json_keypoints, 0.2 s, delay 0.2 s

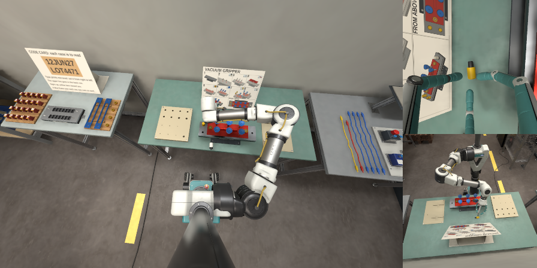R 620 -94 67, 36 -21 -91, -73 55 -41, 33, tips 0 -24 198, 19 11 198, -20 11 198. Base. Camera 102 -6 956, 36 1 -93, 1 -100 0
{"arm": {"points": [577.3, -68.8, 176.6, 639.3, -107.9, 78.0, 600.8, -79.1, 56.4], "thumb": [0.0, -23.7, 198.4], "index": [19.1, 11.1, 198.2], "middle": [-19.6, 11.1, 198.1]}, "base": [0.0, 0.0, 0.000]}

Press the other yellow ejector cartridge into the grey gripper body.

{"arm": {"points": [590.7, -33.5, 176.9, 640.2, -99.8, 85.3, 607.6, -60.7, 57.7], "thumb": [0.0, -25.7, 199.4], "index": [22.1, 13.1, 199.2], "middle": [-21.6, 13.1, 199.1]}}
